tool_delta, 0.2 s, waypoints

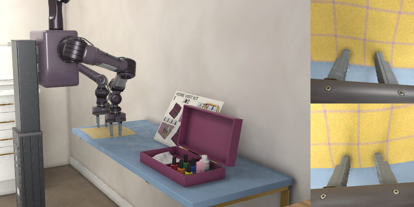R -226 593 2306, 0 100 0, 90 0 44, 40. L -331 593 2518, 0 100 0, -90 0 -44, 40. Base. Camera 607, 0 18 98, 100 0 0

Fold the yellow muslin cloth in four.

R500501501500500500497 L500500501500500500497 B500500500
